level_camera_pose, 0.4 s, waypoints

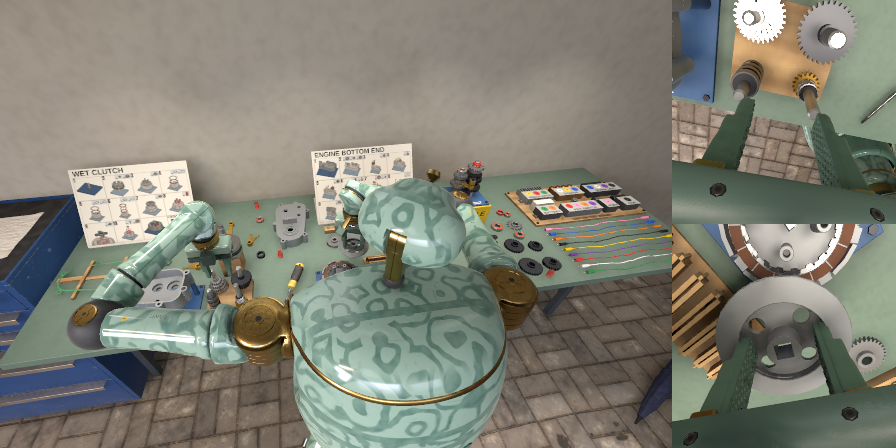R 53 735 721, 1 100 1, -97 1 26, 47. L -345 695 573, 0 100 0, 99 0 16, 48. Base. Camera 865, 0 67 75, 100 1 0
R513684430501600501403501526047 L414674393500600500599500516048 B500500500

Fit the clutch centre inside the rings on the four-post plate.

R502686412502600500401502488071
